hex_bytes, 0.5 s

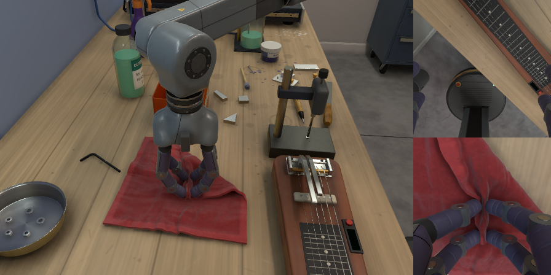R -32 479 469, 0 100 0, 100 0 3, 3, tips 23 -9 177, 22 13 178, -22 13 177, -22 -11 177. L 265 229 102, 0 100 0, -64 0 77, 151, tips 22 88 176, 22 -88 176, -22 -88 176, -22 88 176. Camera 504, 1 62 79, 100 -1 0

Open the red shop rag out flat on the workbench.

8F08F05F38017E85CBFFF8008657DB80076E7CE8007A97C980085D7CC800800800800800800000800800800800800800800800800800800800
